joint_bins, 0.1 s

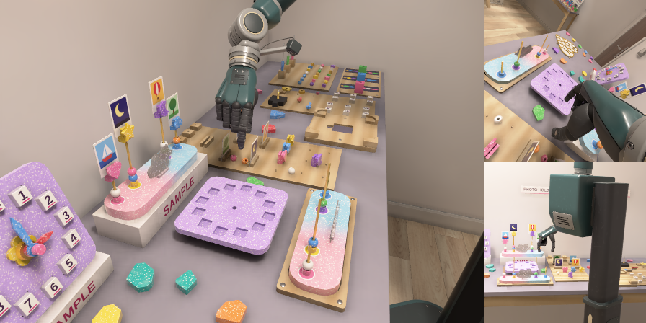R joints 85 63 -113 93 124 -36 -61, 518 -223 942, 1 4 -100, 41 91 4, 43, tips 15 5 125, 15 82 126, 6 43 74, -10 41 66, -21 39 59. Torso joints 801. Base. Camera 669 381 1255, -20 -83 -52, -97 23 1

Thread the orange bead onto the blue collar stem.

131 129 121 121 138 121 107 76 128 131 128 128 125 128 128 128 128 128 128 128 128 128 128 125 128 128 128
